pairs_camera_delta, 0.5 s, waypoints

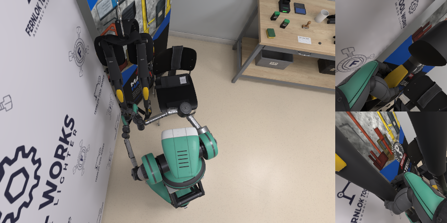R -315 -39 1491, -88 -19 43, 40 -79 47, 39, tips 13 20 124, 20 72 125, 3 76 126, -13 74 121, -27 69 109. L -322 -5 1784, 57 -74 36, 80 60 -3, 30, tips 18 -25 124, 22 -70 125, 5 -69 125, -12 -68 122, -28 -67 109. Base. Camera 2409, 7 -35 -93

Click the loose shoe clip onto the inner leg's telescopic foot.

R: position x=+1 y=+0 z=-5 rotation rx=+0.0 ry=-0.5 rz=+0.0 grip=-15 thumb thumb_x=+7 thumb_y=+38 thumb_z=-14 index index_x=+0 index_y=-21 index_z=-6 middle middle_x=+1 middle_y=-16 middle_z=-5 ring ring_x=+1 ring_y=-6 ring_z=-1 little little_x=+0 little_y=+0 little_z=+0 | L: position x=+0 y=+2 z=+7 rotation rx=-0.6 ry=+0.1 rz=-0.1 grip=-15 thumb thumb_x=-2 thumb_y=-38 thumb_z=-16 index index_x=-1 index_y=+22 index_z=-8 middle middle_x=+0 middle_y=+12 middle_z=-4 ring ring_x=-1 ring_y=+5 ring_z=-2 little little_x=+0 little_y=+0 little_z=+0
